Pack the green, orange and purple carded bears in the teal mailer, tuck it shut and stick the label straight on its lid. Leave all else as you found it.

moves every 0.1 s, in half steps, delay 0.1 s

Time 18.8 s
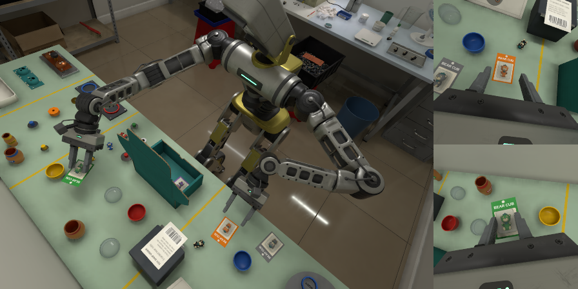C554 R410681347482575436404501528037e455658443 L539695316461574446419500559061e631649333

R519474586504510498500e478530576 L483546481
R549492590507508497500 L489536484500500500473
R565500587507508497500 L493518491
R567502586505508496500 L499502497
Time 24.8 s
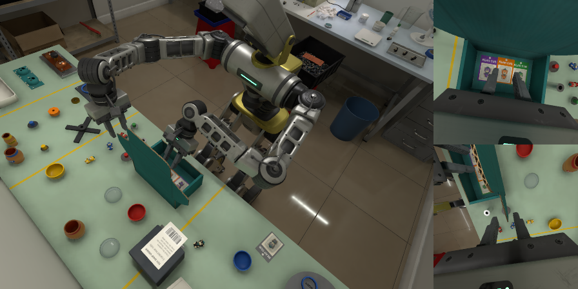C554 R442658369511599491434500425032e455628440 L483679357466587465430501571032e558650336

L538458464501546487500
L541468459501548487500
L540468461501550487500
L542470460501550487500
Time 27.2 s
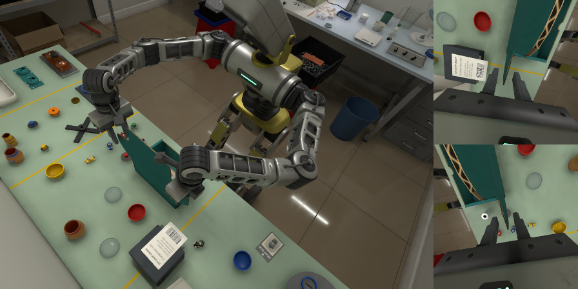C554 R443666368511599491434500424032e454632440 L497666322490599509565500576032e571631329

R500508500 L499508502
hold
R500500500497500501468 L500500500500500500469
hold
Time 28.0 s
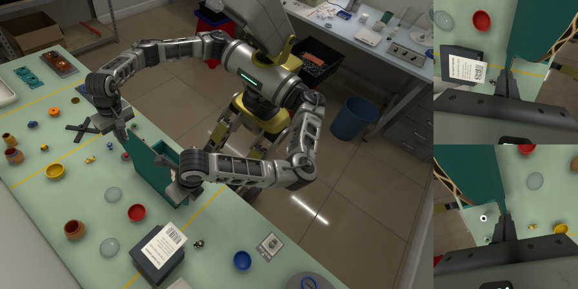C554 R444669368511599490434500425002e453634441 L497668322489599509565500576002e571633329

R505498503500518500500 L503500507500482500500
R509500505500526500500 L506500510500474500500
R512500507500532500500 L507500511500468500500
R514500508500536500500 L506500513500464500500
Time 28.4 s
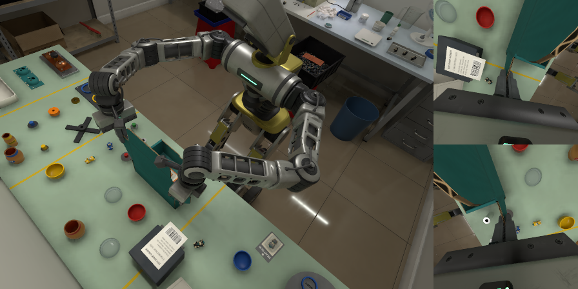C554 R445668369509599489423499436002e452634443 L498668323488599507552500585002e573633328

R512500507500536500500 L505500515500464500500
R512500507497536501500 L503500514499464502500
R515502506497536501500 L502502515499464502500
R515502506497536501500 L504502516499464502500
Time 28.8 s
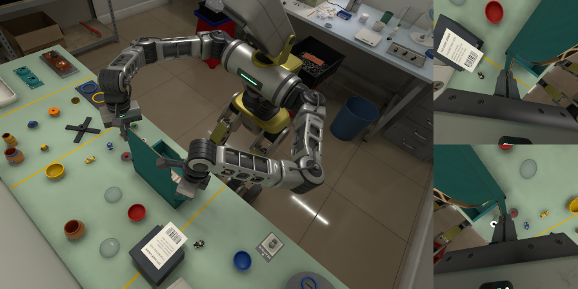C554 R447668371505599486409498459002e450635447 L499668326486599503527501596002e576633327

R516500505497536501500 L504502516498464503500
R517500503497536501500 L502502515498464503500
R516502505495534501500 L501502517498464503500
R516502505495534501500 L501502517497466505500
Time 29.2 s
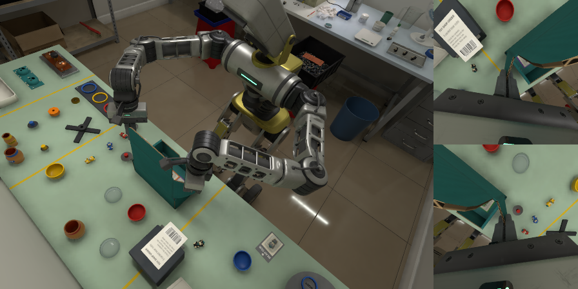C554 R451669372499598483401497486002e449636450 L500669330483599497499503600002e578634326

R517502503495534501500 L500502516497466505500
R518504501495536501500 L500504516497466505500
R518504501493534500500 L499504518496466507500
R516504500493534500500 L499504518498466508500
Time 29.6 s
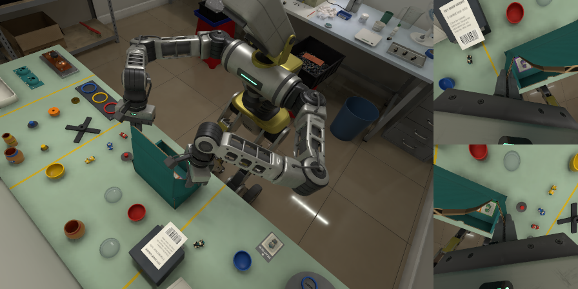C554 R454669373492597479401495513002e448637452 L500669333481598489473505596002e579634326

R516502500493534500500 L497504517498466508500
R516504500493534500500 L495504516498466508500
R517504499491534499500 L495504516498466508500
R515504498490534501500 L496506514497466510500
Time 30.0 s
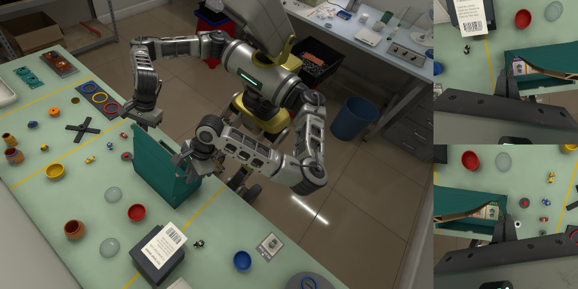C554 R458670373485596476408496538002e448638453 L500670337479596482448505585002e579634326

R515504498490532501500 L496506514497466510500
R517506499487532502500 L495508516496468511500
R516510500484530504500 L498510515494470515500
R516514505479520511500 L502516515486480520500
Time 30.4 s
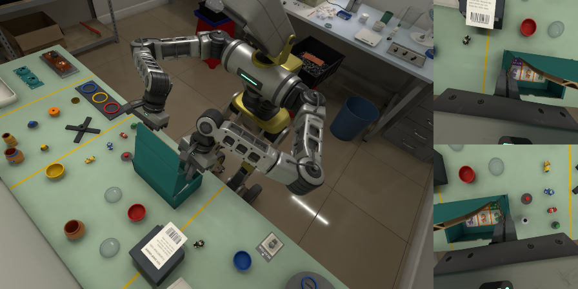C554 R461671373477593472421499561002e448640453 L499671340476593473428502570002e577635327

R513518510476510516500 L508520514478488522500
R512522512474504520500 L510522515475494522500
R512524512473502521500 L511524513473498521500
R510524511473500521500 L510526511473500521500
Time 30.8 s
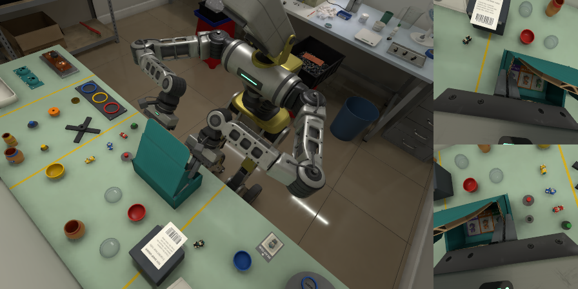C554 R464675375462582457425501566002e447644458 L500675343463582456423499563002e579638326

R508524510476500521500 L508526510476500521500
R507520509481500517500 L507522509480500518500e503514499
R506514506486500512500 L506516506484500511500
R503506502492500505500 L502508504491500507500
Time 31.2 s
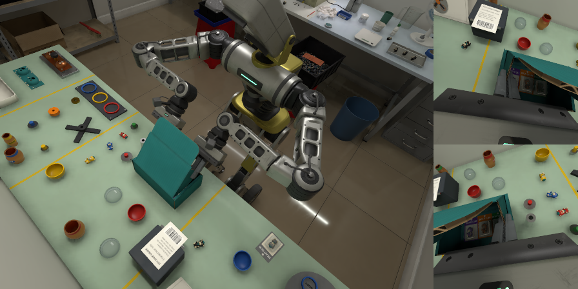C554 R466680377451567444425501566002e447650463 L502680345452567443423499564002e580642326

R502502501
hold
L498502499
R500500500500500500528
hold
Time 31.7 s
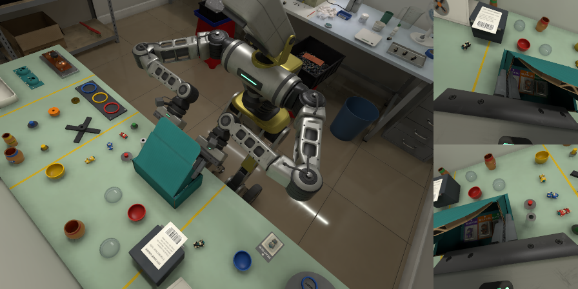C554 R466681377450564442425501566002e447651464 L502681346451565442423499564002e580642326

hold
hold
R502500504
R515496523
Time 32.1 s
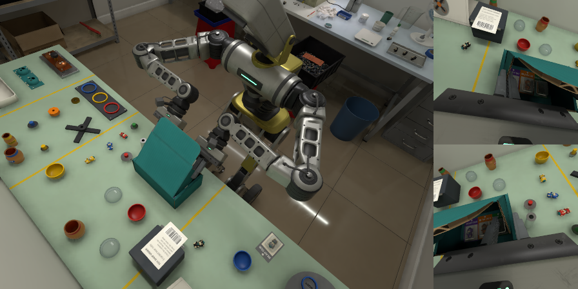C554 R466681377450564442425502566030e447651464 L502681346451565442423499564002e580642326

R526490543500496500500
R515488553499484509500
R494488553497470517500
R478490533496462519500
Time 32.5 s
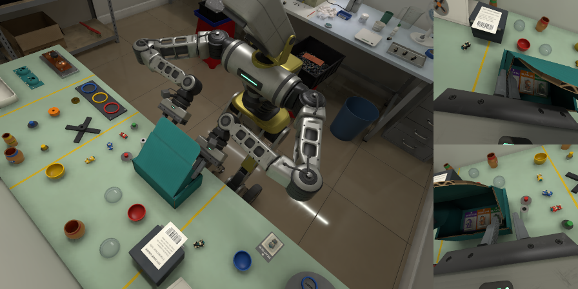C554 R469679386452562437420498560030e446651470 L502681346451565442423499564002e580642326

R470488512497458521500
R473482507496456523500
R479478511496456523500
R490476513496456523500
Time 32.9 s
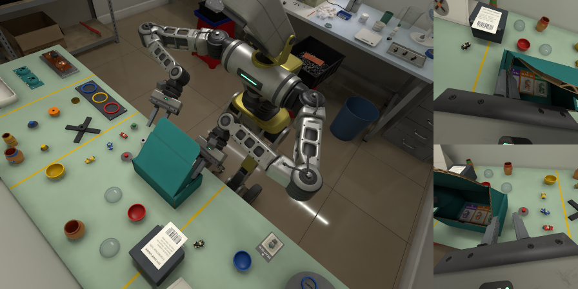C554 R464675390465553422406485532030e447646494 L502681346451565442423499564002e580642326

R496476511496456523500
R497474505496456523500
R497472501494456522500
R501468498494456522500
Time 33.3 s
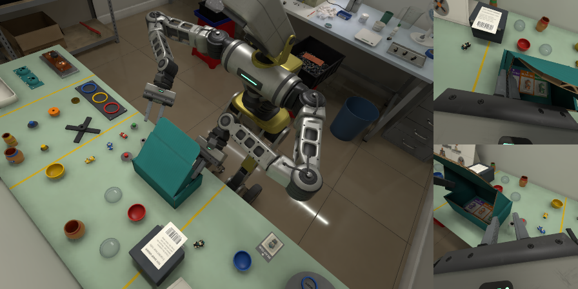C554 R462670392485546412405469501030e452641509 L502681346451565442423499564002e580642326

R505466496496456523500e508474514 Le501500498
R507466492496458523500
R509466493497460521500
R513468494497460521500
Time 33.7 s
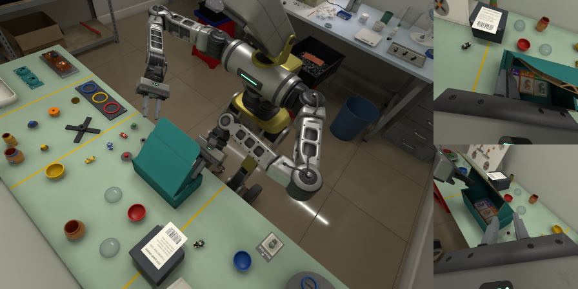C554 R463662392506542409416453473030e454637513 L502681346451565442423499564002e580642326

R517468491497458521500
R522470483494456522500
R532474473494456522500
R547486456496464519500
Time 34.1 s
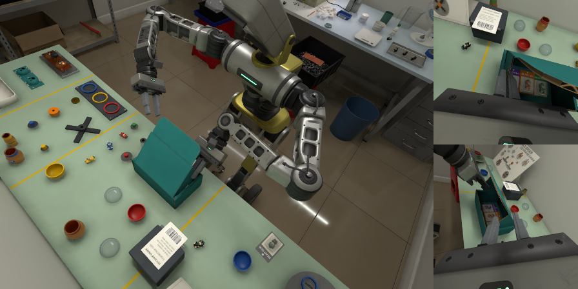C554 R467655388527541413437440451030e452635510 L502681346451565442423499564002e580642326

R562498439497474512500e472490418
R570504430498486508500e476480411
R573504432e483470415
R567502442
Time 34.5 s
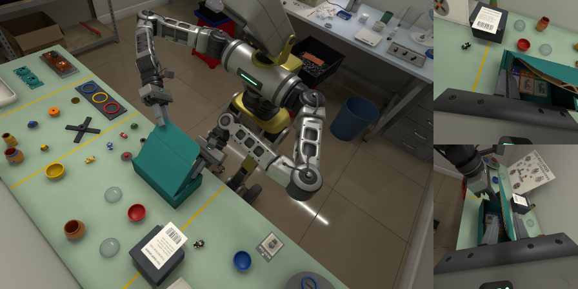C554 R481655375538543418451434443030e446633493 L502681346451565442423499564002e580642326

R552500456500500500500
R531500474
R512500491
hold
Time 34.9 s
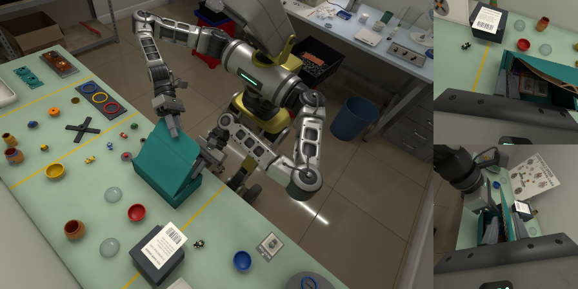C554 R490655367538543418451434443030e445628480 L502681346451565442423499564002e580642326

hold
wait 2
R500502500500500500470
hold
R500500500
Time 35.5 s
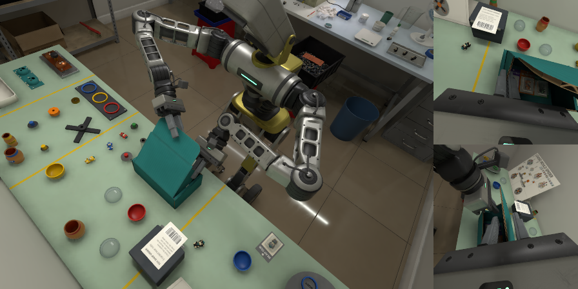C554 R490655367538543418451434443023e445627480 L502681346451565442423499564002e580642326

R500500500
L500500500500500500526
hold
hold
